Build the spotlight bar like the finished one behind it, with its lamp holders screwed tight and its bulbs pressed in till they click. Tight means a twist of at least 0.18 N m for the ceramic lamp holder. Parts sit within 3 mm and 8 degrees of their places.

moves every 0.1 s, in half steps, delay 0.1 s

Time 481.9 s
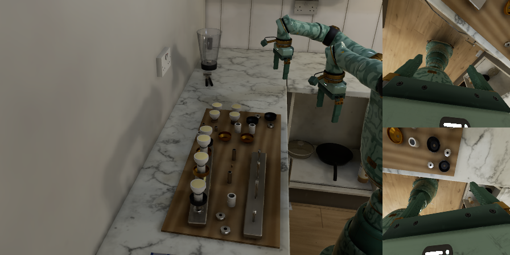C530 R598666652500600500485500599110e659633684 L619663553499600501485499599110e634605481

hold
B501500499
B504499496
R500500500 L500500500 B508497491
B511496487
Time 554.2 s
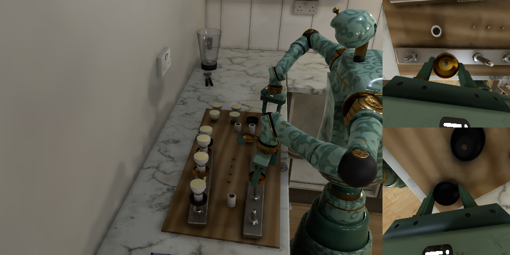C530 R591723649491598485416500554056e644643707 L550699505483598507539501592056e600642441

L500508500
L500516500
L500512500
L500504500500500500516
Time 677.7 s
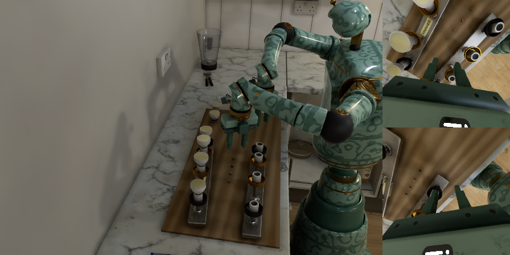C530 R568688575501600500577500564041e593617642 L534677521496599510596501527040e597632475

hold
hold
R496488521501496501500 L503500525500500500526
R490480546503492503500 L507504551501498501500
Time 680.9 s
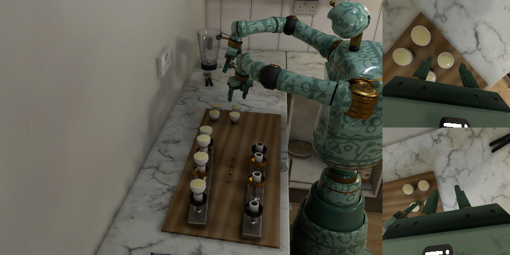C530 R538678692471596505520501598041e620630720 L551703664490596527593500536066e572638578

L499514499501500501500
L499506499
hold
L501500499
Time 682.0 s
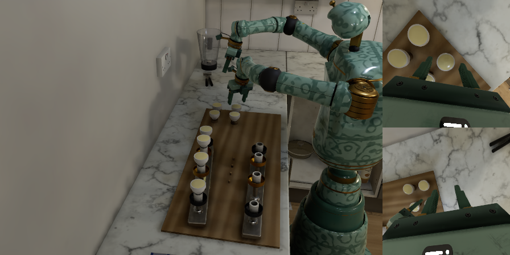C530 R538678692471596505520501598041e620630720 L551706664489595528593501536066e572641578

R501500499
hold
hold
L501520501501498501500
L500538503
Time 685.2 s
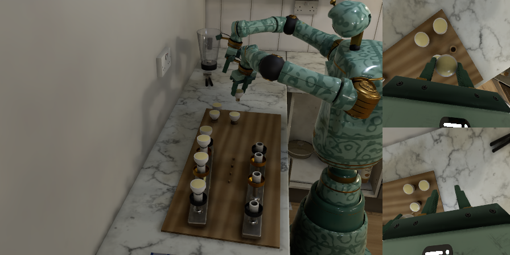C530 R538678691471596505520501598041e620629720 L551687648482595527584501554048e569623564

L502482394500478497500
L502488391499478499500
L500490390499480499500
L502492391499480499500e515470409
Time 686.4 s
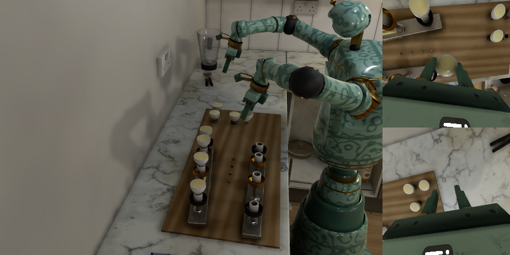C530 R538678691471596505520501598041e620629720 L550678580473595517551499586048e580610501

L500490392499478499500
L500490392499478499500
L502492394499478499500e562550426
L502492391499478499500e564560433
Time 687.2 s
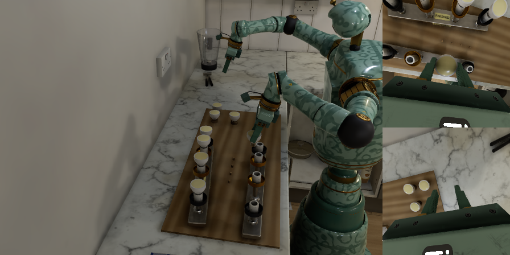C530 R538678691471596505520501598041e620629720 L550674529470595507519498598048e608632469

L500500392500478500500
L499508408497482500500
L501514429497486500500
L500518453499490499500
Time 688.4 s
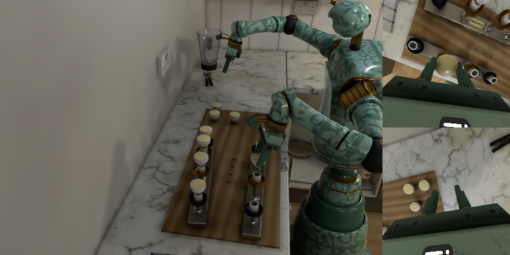C530 R538678691471596505520501598041e620629720 L550679503469595501500498600048e624648462

hold
R494510483500500500525 L500508500499500501500e497506503
R485520464 L499516501e503510500
R478530448 L499520499499500501500
R474534437 L500520500
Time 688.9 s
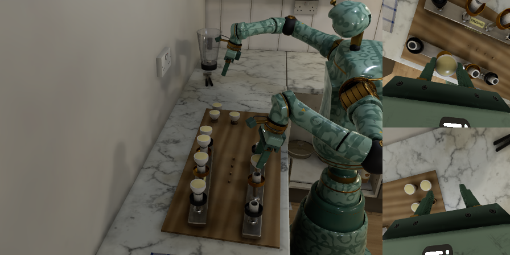C530 R536680687471596505520501598066e617630718 L550681503469595501499499600048e624649462

R474542434 L501518501
R473546433 L501512499
R475558440 L501506499
R480566451
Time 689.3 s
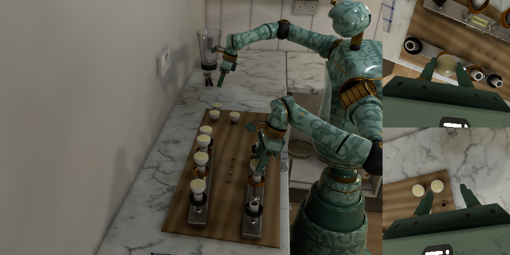C530 R531690673471596505520501598066e608633710 L549685503469595500500500600048e625650462

R489562468500498503500
R494552483
R498536493 L501498501
R501524499
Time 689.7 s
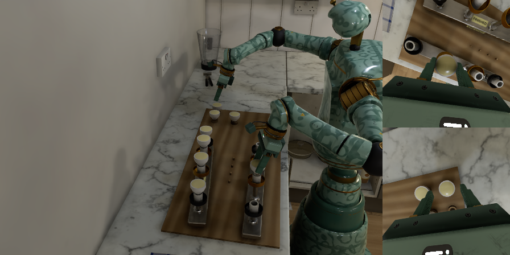C530 R527703665470595505519501598066e603640705 L549685503469595500500500600048e625650462

R500512500
R501504501
R503500500
hold
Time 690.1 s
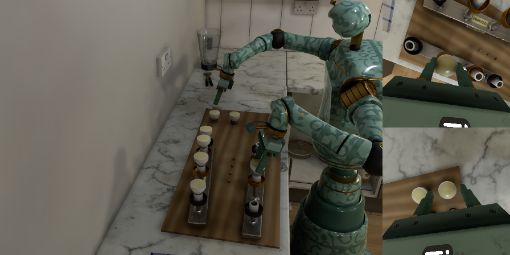C530 R527707665470595505519501598066e602642705 L549685503469595500500500600048e625650462

R500500500
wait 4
L501500501
hold
hold
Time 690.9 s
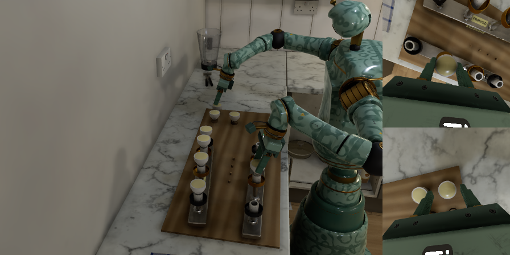C530 R527707665470595505519501598066e602642705 L549685503469595500499500600048e625650462

hold
R501518501 L501506501
R501538501 L501514501
R499540501 L501518501
R500530500 L501518501
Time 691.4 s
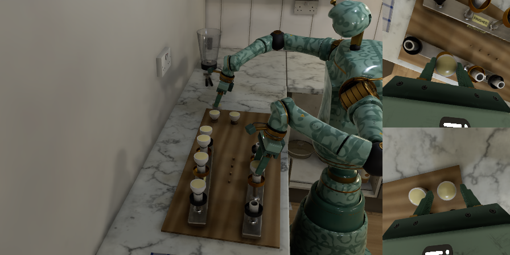C530 R527711665470595505519501598066e602644704 L549686503468595500499500600048e625650462

R500516500 L500522500
R499508499 L500526500
hold
hold
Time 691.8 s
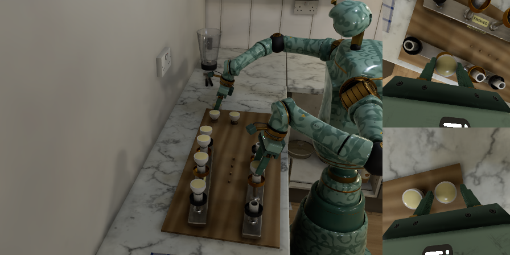C530 R528715665470595504519501598066e602647704 L550687503467594499499501600048e625651462

R497500500499502499460
R497500500499502499460
R499500499501500499460
R497500497501498499490
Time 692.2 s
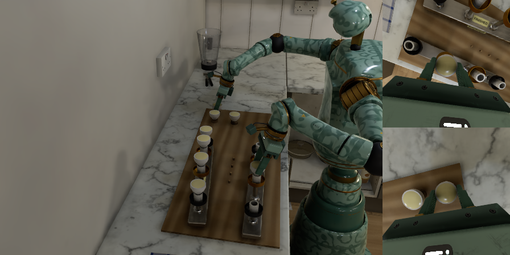C530 R528716665471595504520502598048e602647704 L550687503467594499499501600048e625651462

R497500497500500500490
R499500499500500500490
R499500499500500500500
hold
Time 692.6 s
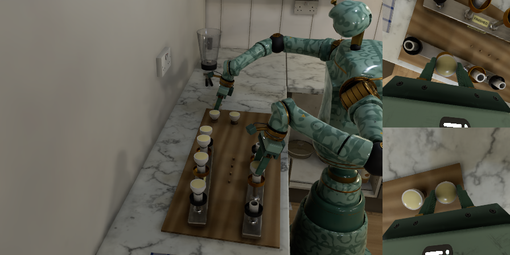C530 R528716665471596504520501598048e602647704 L549687503467594499499501600048e625651462

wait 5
R494502497
hold
R496502499
hold
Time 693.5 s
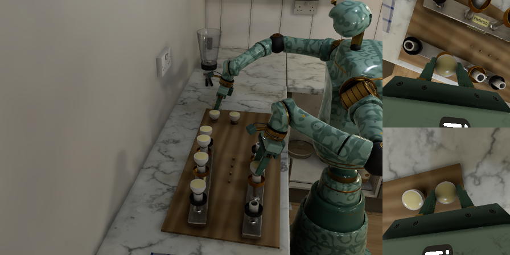C530 R527716665471596505520501598048e601647703 L549687503467594499499501600048e625651462

hold
L501510501
L501500501
L500496503
hold
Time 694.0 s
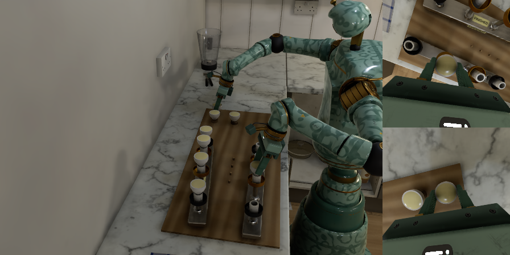C530 R527716665472596505520501598048e602647703 L549687503468595499499501600048e625650462

hold
L501498501500500500500
L501498501500500500516
hold
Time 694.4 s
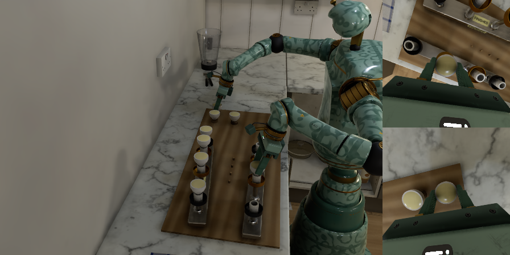C530 R527716665472596505520501598048e601647703 L549687503468595499499501600048e625650462

hold
hold
L499502499
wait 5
L497502500
hold
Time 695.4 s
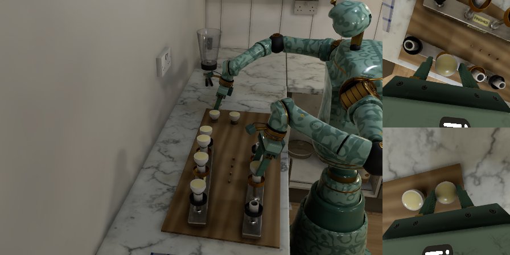C530 R527716665471596505520501598048e601647703 L550687503468595499499501600064e625650462

hold
hold
R497478500 L500482503499504499500
R497450497499498501500 L499464504500510497500
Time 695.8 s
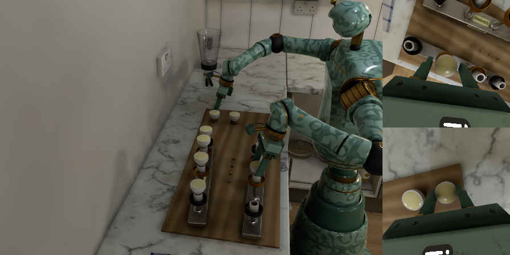C530 R527715665471596505520501598048e601647703 L549686503469595499500501600064e625650462

R501426487500488503500 L499454513500520494500
R509420473501478501500 L498452523500526492500
R517424450500474500500 L491458538500530489500
R522436430499472499500 L487468548498530490500
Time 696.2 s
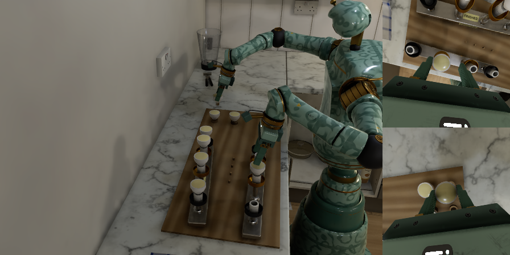C530 R528700661470595502509501600048e602640705 L549676507474596503516501599064e620645463

R526454415500472500500 L486478547498528490500
R529466406500472500500 L488486541498524493500
R530478402500472500500 L492494528498516496500
R532484400500472500500 L498498517500510497500
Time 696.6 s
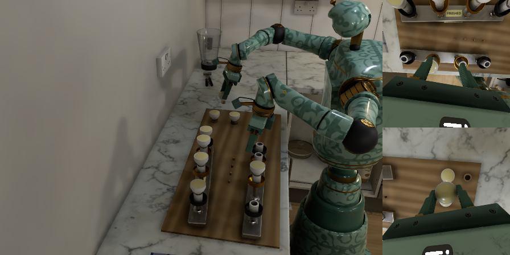C530 R534690641470595495487501599048e600634700 L545672517481598506535501594064e610635467

R533488402500470500500 L500498508500506497500
R533488402499470499500
R533488402499472499500 L500500500
R533488402500472500500
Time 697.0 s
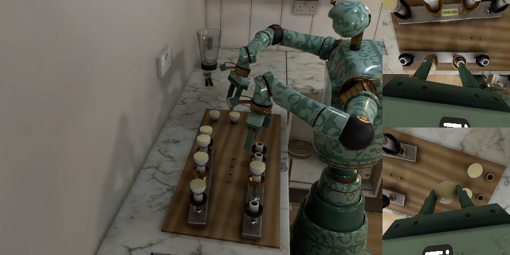C530 R542688620473596489465501594048e595632691 L545672519483598506539501592064e608633468

R532488400500472500500
R533488402500472500500
R533488402500472500500
R533486402499472501500
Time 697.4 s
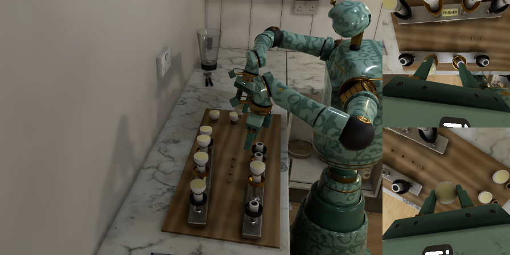C530 R550685598476596484446500584048e590631677 L545672519483598506539501592064e608633468

R533488402497472500500
R533490402499472499500
R535492403500472500500
R535494406499472501500
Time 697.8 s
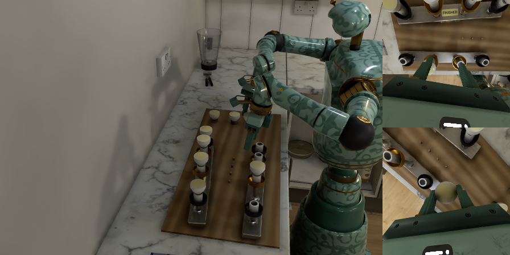C530 R556683578480596479431501572048e588631660 L545672519483598506539501592064e608633468

R528500419499476501500
R521506437500480500500
R515512459500486500500
R509516479499492501500
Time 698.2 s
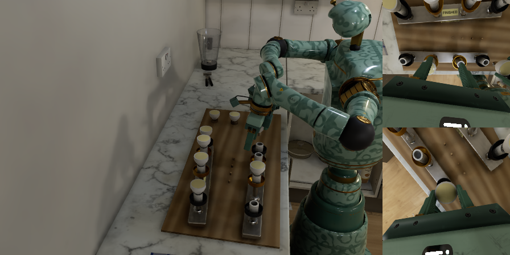C530 R563684559484596476418501557048e588633645 L545672519483598507539501592064e608633468

R505514491499496501500
R501508499500498500500
hold
hold
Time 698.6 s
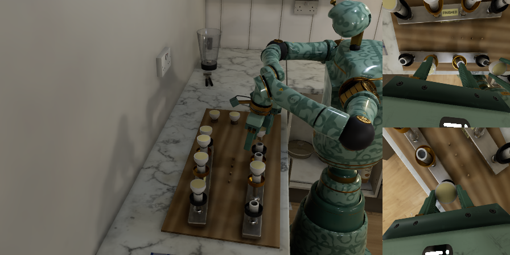C530 R564686557484596475416501554048e588635643 L545672519483598507539501592064e608633468

R501500501
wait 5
R504498501 L503498500
hold
hold
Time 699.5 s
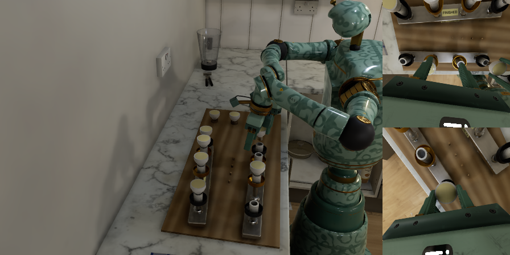C530 R564686557485596475416501554048e588635643 L545672519483598507539501592064e608633468

hold
R501510501500498500500
R501522501
R501524501
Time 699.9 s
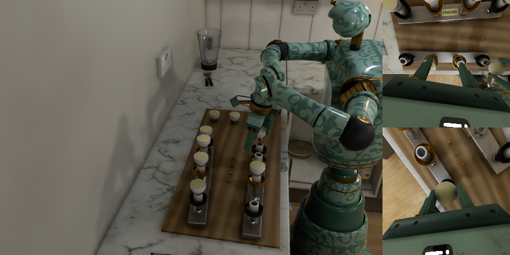C530 R564688557485596475416501554048e588636643 L545672519483598507539501592064e608633468

R503520500
R503516500
R501512501
R501508501
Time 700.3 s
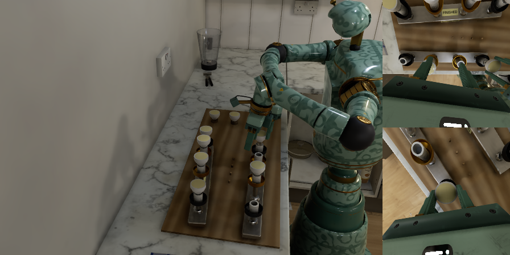C530 R564692557485595475416501554048e588639643 L545672519483598507539501592064e608633468

R503502500499500499500
hold
hold
R503506500
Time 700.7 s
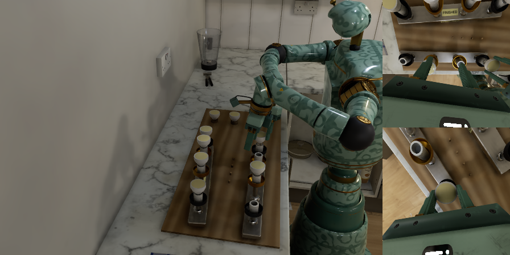C530 R564693558485595474416501554048e588640644 L545672519483598507539501592064e608633468

R503516500
R501518501
R501518501
R501522501
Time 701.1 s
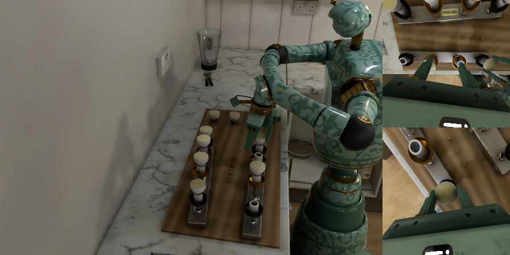C530 R564695557484595473416501554048e588641644 L545672519483598507539501592064e608633468

R501524501503500497500
R500524500
R503524500
hold
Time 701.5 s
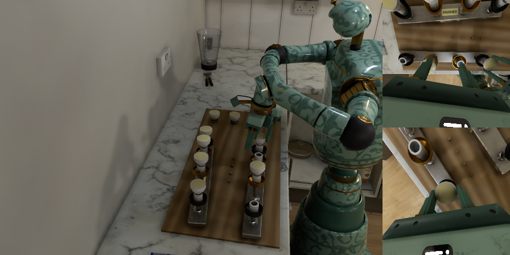C530 R564695557483595473416500554048e588641644 L546672519483598507539501592064e608633468

hold
R501510501
R501498501
R501496501
hold
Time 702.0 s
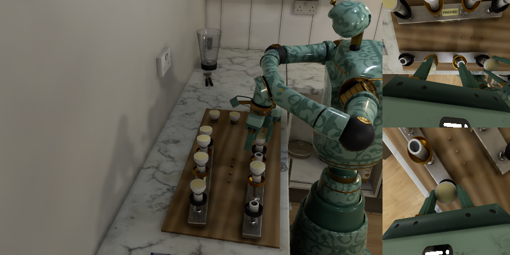C530 R564695557484595474416500554048e588641644 L545672519483598507539501592064e608633468

hold
hold
hold
R501498501500500500516
hold
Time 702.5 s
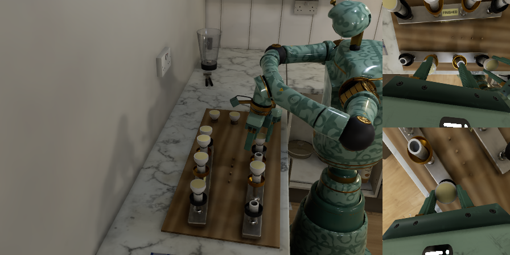C530 R564695557484595474416500554048e588641643 L545672519483598507539501592064e608633468

hold
hold
hold
hold
R502476504
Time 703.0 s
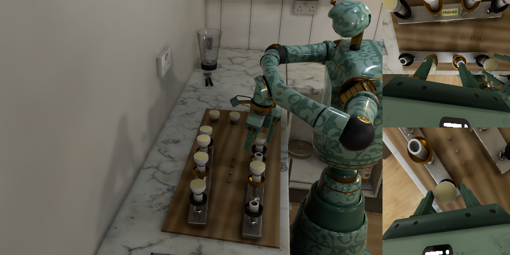C530 R564695558484595474416500554064e588640644 L545672519483598507539501592064e608633468

R503448511 L502498504500500500503
R509436534501502499500 L502502527
R517438558503502497500 L503506552
R522452582504502496500 L502508576
